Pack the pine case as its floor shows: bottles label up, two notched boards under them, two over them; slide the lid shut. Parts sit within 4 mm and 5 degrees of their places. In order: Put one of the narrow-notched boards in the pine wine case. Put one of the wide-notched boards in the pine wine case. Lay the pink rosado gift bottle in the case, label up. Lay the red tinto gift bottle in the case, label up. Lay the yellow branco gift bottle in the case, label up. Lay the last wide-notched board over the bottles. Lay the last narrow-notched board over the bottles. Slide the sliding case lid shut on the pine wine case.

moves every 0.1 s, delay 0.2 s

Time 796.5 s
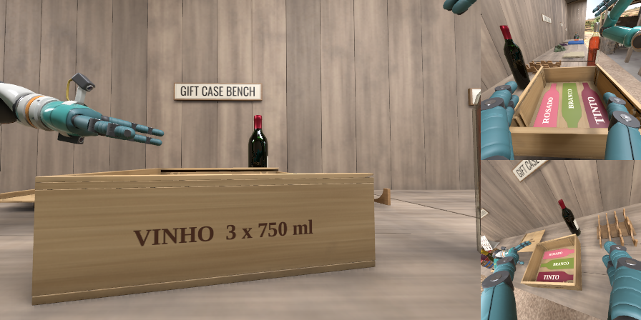C498 R555435298453542578586542529126t500425646i512574647m488574647e628467273 L448486331595521521519511402126t500575645i512426647m488426647e390521261 E484499

hold
R500498500 L500497500
R500492499e498493503 L500491500e496489498
R500485498501500500500e498486504 L500484499501500500500e494479495
R500478498e498480503 L500477499e495472495
R501474498e499476501 L500473500e496469497
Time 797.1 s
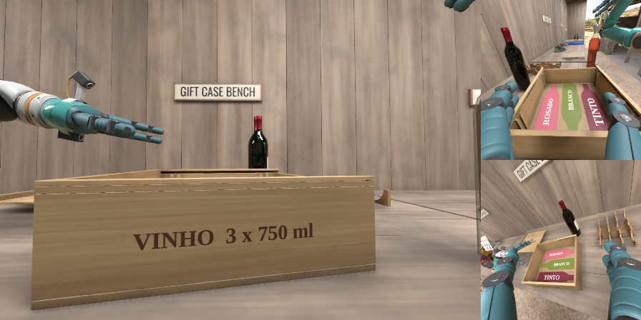C498 R555435297453542578586542530126t500425646i512574647m488574647e628467274 L448485330596521521519511402126t500575645i512426647m488426647e389521260 E484499

R501472499500500500500e499475499 L500472500500500500500e497469498
R500477499e500479498 L500476499e499473497
R500480499501500500500e501482497 L500479499e501475496
R500480498e502482496 L500479500501500500500e502474495
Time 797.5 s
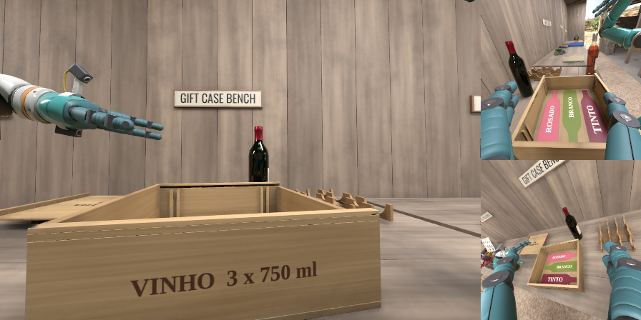C498 R556433296453541578586542530126t500425646i512574647m488574647e628467273 L448483329595521521519512403126t500575645i512426647m488426647e387518258 E484499

R500480498e502481494 L500479500e502472494
R500479499e502480493 L500478499e502470494
R501479500500500500500e502481493 L501479499500500501500e503470494
R500480499e503482492 L500480500e504470493
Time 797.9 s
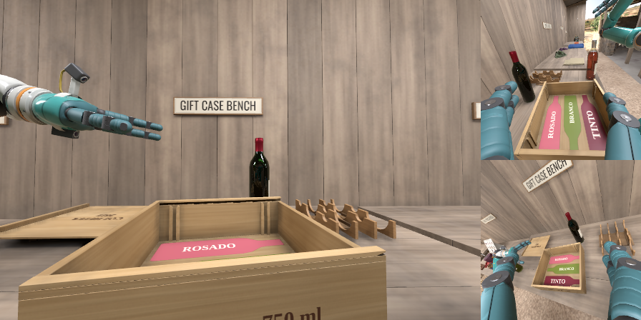C498 R556435293453540578586542530126t500425646i512574647m488574647e629469270 L448484327596521521519513403126t500575645i512426647m488426647e388517254 E484499

R500481500e503482491 L500482500e505470492
R499484502e503484490 L500485501499500500500e507471491
R499489504499500500500e504488489 L500493502e509473490
R498497505498500500500 L499502503498500499500e507484492
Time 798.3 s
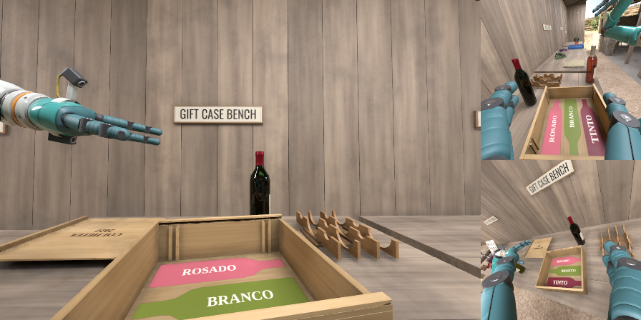C498 R557438292452540578586542530126t500425646i512574647m488574647e630472265 L449487326595521521519514403126t500575645i512426647m488426647e390516250 E484499

R499502505498500500500 L499506502
hold
hold
R500497498
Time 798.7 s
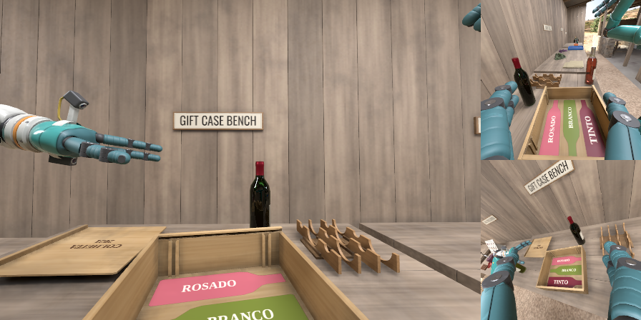C498 R556445294453543577586543529126t500425646i512574647m488574647e631476261 L449496326596521520519510402126t500575645i512426647m488426647e393516247 E484499

hold
E504508
L500499500 E515531
E528559
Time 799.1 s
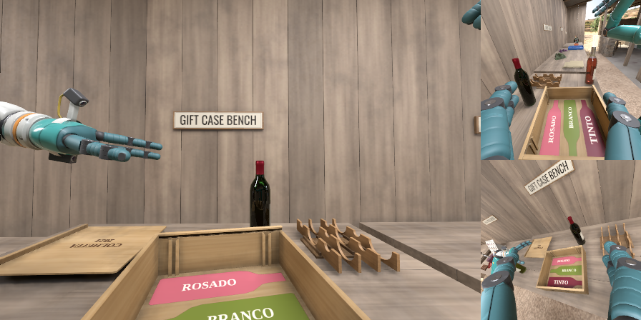C498 R556444294453542577586543529126t500425646i512574647m488574647e631476261 L449494326596521521519511402126t500575645i512426647m488426647e393516247 E484499

L500499500 E537579
E536577
E525553
hold
